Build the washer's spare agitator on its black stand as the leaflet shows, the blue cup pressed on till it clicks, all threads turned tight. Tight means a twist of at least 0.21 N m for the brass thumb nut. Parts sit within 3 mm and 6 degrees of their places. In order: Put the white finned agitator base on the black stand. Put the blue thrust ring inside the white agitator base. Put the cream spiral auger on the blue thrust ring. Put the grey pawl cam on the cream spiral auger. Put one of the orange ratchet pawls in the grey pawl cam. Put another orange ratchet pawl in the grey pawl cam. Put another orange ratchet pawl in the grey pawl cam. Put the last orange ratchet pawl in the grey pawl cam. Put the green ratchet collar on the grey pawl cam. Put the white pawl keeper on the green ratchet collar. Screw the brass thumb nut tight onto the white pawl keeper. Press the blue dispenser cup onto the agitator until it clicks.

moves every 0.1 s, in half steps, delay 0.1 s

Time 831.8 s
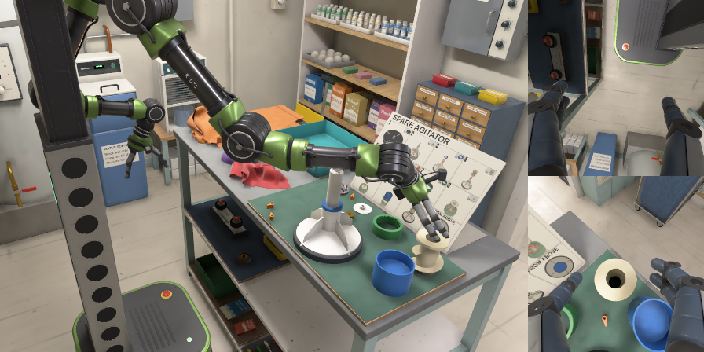C530 R614657467561577481481491402095t500443645i512556647m488555647e494610484 L395703605509599505414510450126t500575645i512426647m488426647e335617570

hold
hold
R500522500
R502546499
R502560499
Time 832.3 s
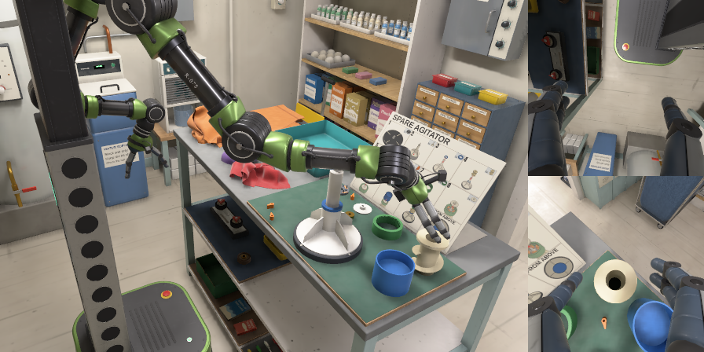C530 R615660467561577481481491402095t500443645i512556647m488555647e494609484 L395703605509599505414510450126t500575645i512426647m488426647e335617570

R500554500
R497536499
R496518500
hold
Rt500504500i500496500m500496500
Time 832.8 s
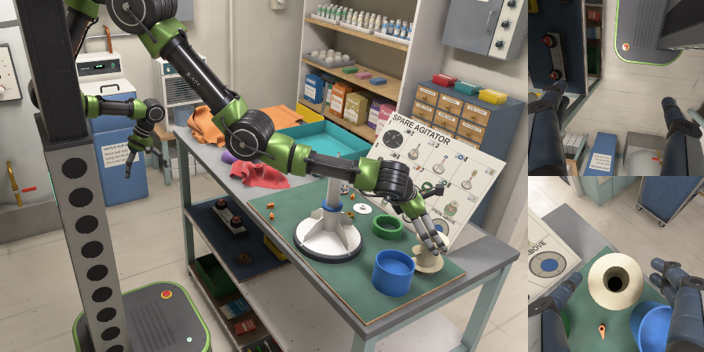C530 R615668466561577481481491402095t500443645i512556647m488555647e496608483 L395703605509599505414510450126t500575645i512426647m488426647e335617570

Rt500512500i500488500m500488500
Rt500506500i500496500m500496500
Rt500502500i500498500m500498500
Rt500501500i500499500m500499500
Rt500510500i500492500m500491500
Rt500503500i500497500m500497500
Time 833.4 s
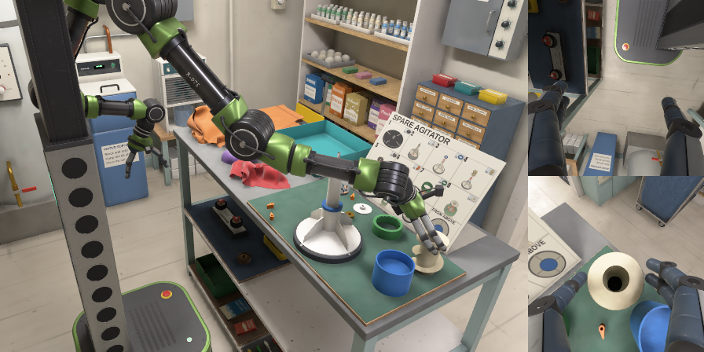C530 R615668466561577481481491402081t500451646i512549647m488549647e496608483 L395703605509599505414510450126t500575645i512426647m488426647e335617570

Rt500502500
Rt500509500i500495500m500493500
Rt500518498i500488499m500486499
Rt500519497i500486499m500484499
Ri500489499m500483499
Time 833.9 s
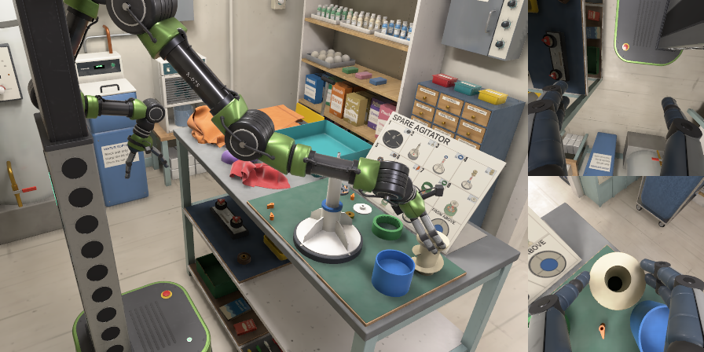C530 R615668466561577481481491402067t500458645i512536646m488548647e496608483 L395703605509599505414510450126t500575645i512426647m488426647e335617570

Rt500511499i500496500m500484499
Rt500506500i500502500m500486499
Rt500503501i500505501m500488500
Rt500503501i500506501m500490500
Rt500502500i500506501m500491500
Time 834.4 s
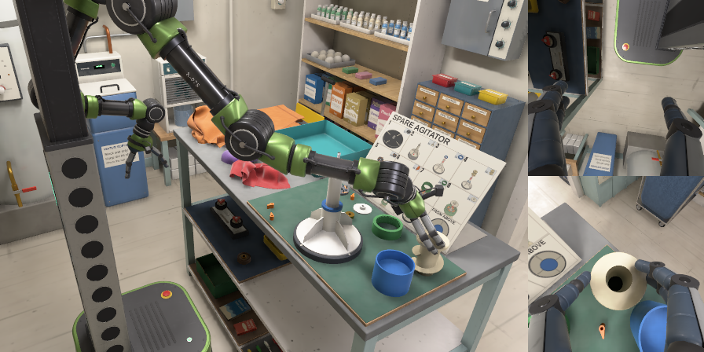C530 R615668466561577481481491402067t500457645i512535646m488548647e496608483 L395703605509599505414510450126t500575645i512426647m488426647e335617570

R495480503i500505500m500493500
R489452505500502500500t500502500
R477418512501504502500m500494500
R461392520i500502500
R446378526502506504500
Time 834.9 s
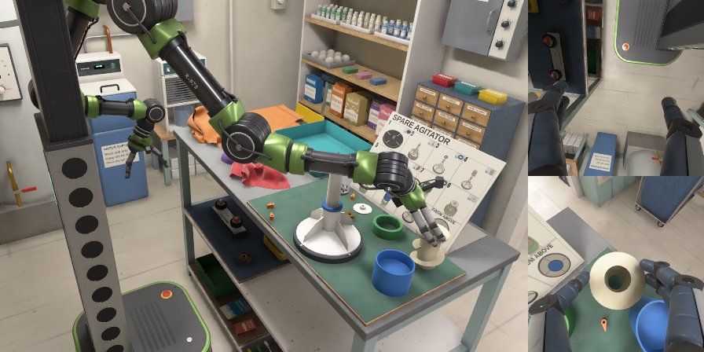C530 R613661467561577481480491402072t500455646i512541647m488547647e493610484 L395703605509599505414510450126t500575645i512426647m488426647e335617570

R438372528500508504500
R434372529500508504500t500504500i500499500m500493500
R433370532500508504500t500505500i500498500m500491500
R433370532500508504500t500506500
R433370532499510503500m500492500
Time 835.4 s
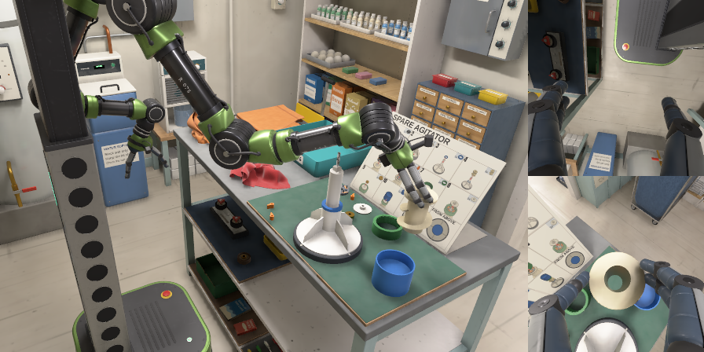C530 R600633473557579478475491404071t500455646i512540647m488546647e485617488 L395703605509599505414510450126t500575645i512426647m488426647e335617570

R432372530501510502500t500505500m500493500
R431374531501512502500t500504500i500501500m500494500
R423378529501516502500t500503500
R413382527498526501500m500494500
R404390523497534499500i500501500m500495500
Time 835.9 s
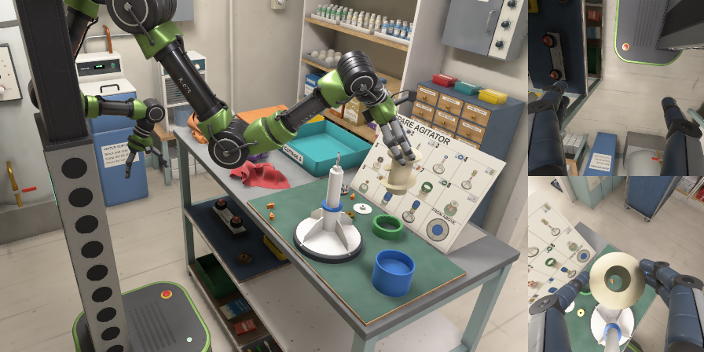C530 R586608479554579472465491407071t500455646i512541647m488547647e485618491 L395703605509599505414510450126t500575645i512426647m488426647e335617570

R397396524497540499500m500494500
R391412533498540496500t500505500i500499500m500492500
R386436550498538496500
R386466563500534496500t500506500
R394496570500528496500
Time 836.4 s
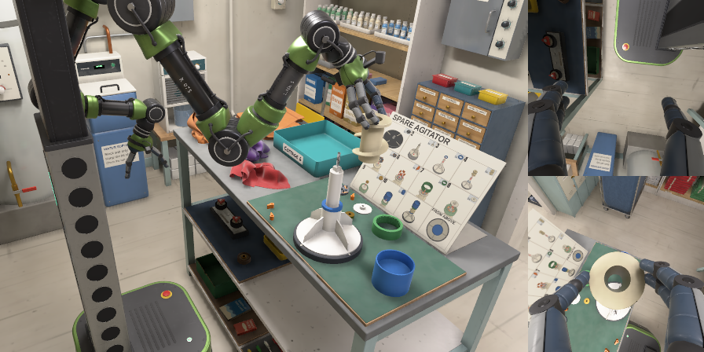C530 R567593484548578459444491418071t500455646i512540647m488546647e483619496 L395703605509599505414510450126t500575645i512426647m488426647e335617570

R415524562500522496500m500493500
R443552543499514498500t500504500
R467568524t500503500i500501500m500494500
R485574510
R493562504
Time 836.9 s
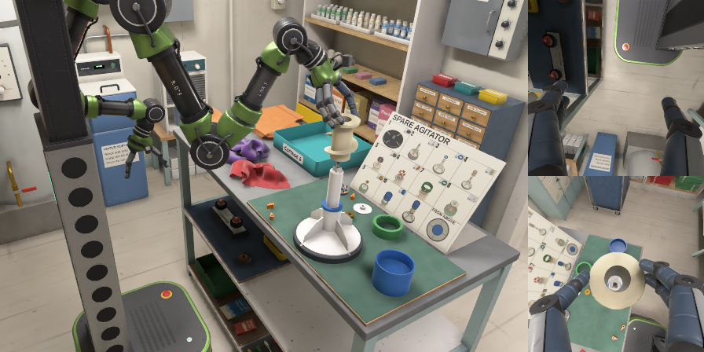C530 R554602494544577453434492425071t500455646i512540647m488547647e466627503 L395703605509599505414510450126t500575645i512426647m488426647e335617570

R496538500t500504500m500493500
Rt500506499i500499500m500491499
Ri500498500
hold
Rt500505500i500499500m500493500
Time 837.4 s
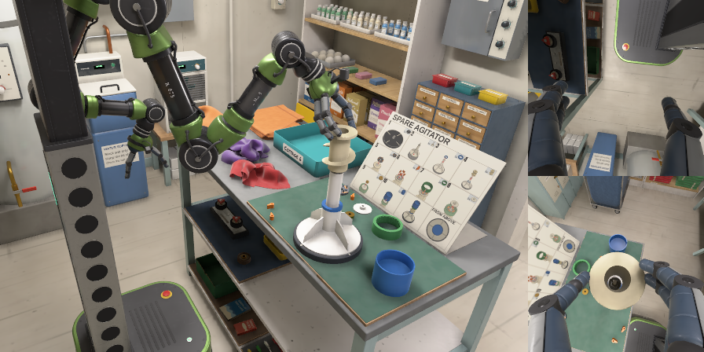C530 R553607494544577453434492425070t500456646i512540647m488546647e462629503 L395703605509599505414510450126t500575645i512426647m488426647e335617570

Rt500504500i500501500
Rt500503500m500494500
Ri500502500
Rt500503500
R498498501i500502500m500495500
R496500502t500502500
R496500505
R496504505
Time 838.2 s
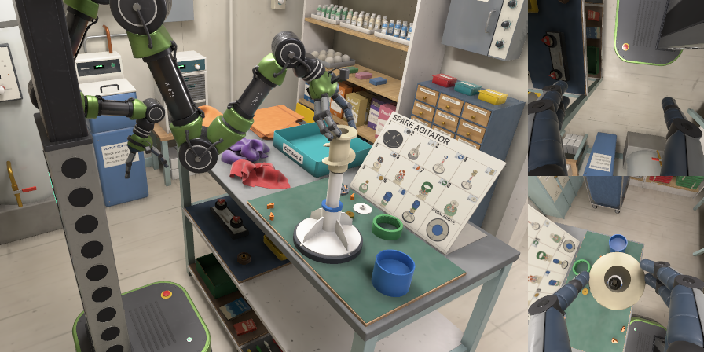C530 R553607494544577453434492425072t500455646i512541647m488547647e462629503 L395703605509599505414510450126t500575645i512426647m488426647e335617570

R496508505t500504500i500499500m500493500
R497514504t500505500m500492500
R496518502i500498500
R496518502m500493500
R498518501i500499500m500494500
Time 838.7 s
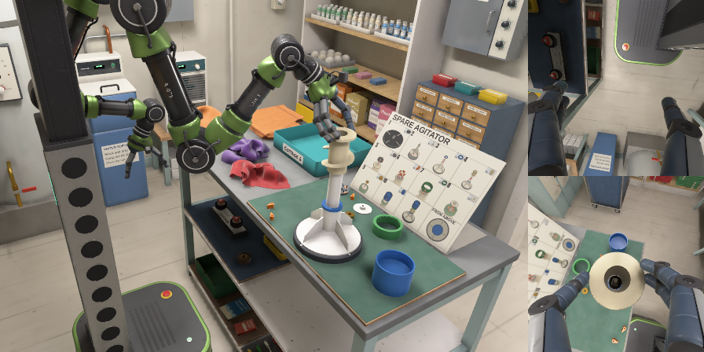C530 R553610495544577453434492425072t500455646i512541647m488546647e460629503 L395703605509599505414510450126t500575645i512426647m488426647e335617570

R498512501t500504500i500501500
Rt500503500m500495500
R497502499
hold
hold
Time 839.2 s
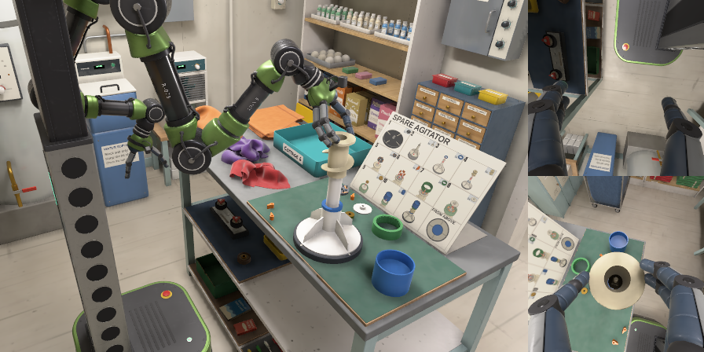C530 R553612495544577453434492425072t500455646i512541647m488546647e458630503 L395703605509599505414510450126t500575645i512426647m488426647e335617570

Rt500504500m500494500
R498510501
R500534500
R500558500
R499572498
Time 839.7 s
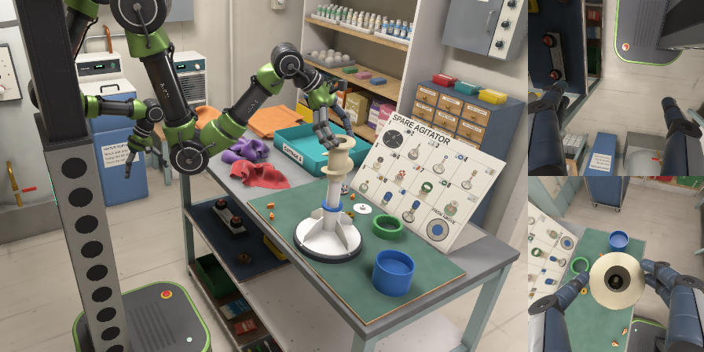C530 R553617495544577453434491425072t500455646i512541647m488546647e454631502 L395703605509599505414510450126t500575645i512426647m488426647e335617570

R499576498
R499578498
R502574499
R502566499
R500550500t500502500m500497500
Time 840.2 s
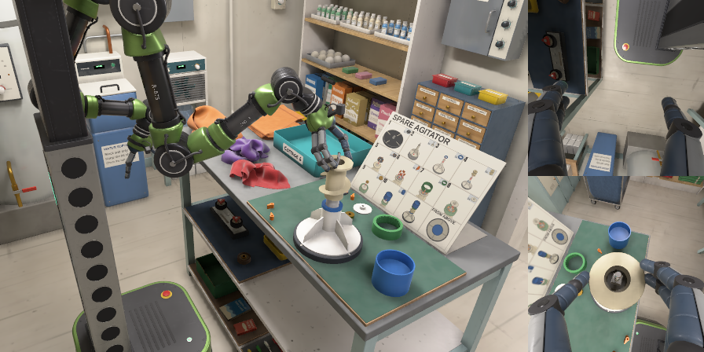C530 R554632495544577453434491425072t500455646i512541647m488546647e444632502 L395703605509599505414510450126t500575645i512426647m488426647e335617570

Rt500499500m500499500
R498512501t500498500i500502500m500501500
Rt500497500i500503500m500503500
Rt500496500i500505500m500504500
Rt500494500i500510500m500507500
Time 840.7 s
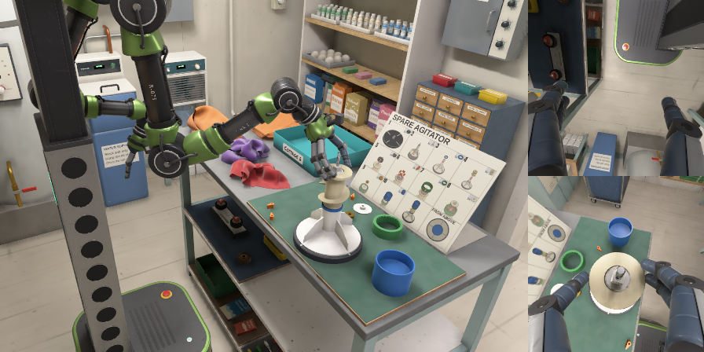C530 R554636495544577453434492425076t500453646i512543647m488548647e442632501 L395703605509599505414510450126t500575645i512426647m488426647e335617570

Rm500504500
Rm500501500
Rt500498500
Rm500499500
R495488503
R491470509
